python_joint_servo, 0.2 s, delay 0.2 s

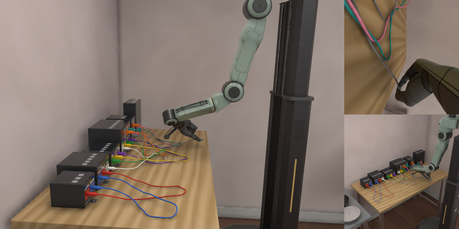R joints 5 7 65 -49 -111 63, 319 -175 51, -78 -7 -62, 5 -100 5, 6, tips 18 39 149, 22 73 151, 8 54 77, -13 51 69. Torso joints 827. Base. Camera 535 1437 525, -4 -98 -20, -100 4 1
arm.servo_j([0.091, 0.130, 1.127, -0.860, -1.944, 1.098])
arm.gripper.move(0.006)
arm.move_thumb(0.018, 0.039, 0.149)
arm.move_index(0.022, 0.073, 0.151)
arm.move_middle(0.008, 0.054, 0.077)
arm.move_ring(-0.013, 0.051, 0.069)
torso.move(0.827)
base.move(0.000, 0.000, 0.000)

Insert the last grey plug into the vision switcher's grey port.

arm.servo_j([0.034, 0.050, 1.301, -0.931, -1.919, 0.957])
arm.gripper.move(0.000)
arm.move_thumb(0.020, 0.049, 0.146)
arm.move_index(0.023, 0.063, 0.148)
arm.move_ring(-0.013, 0.052, 0.068)
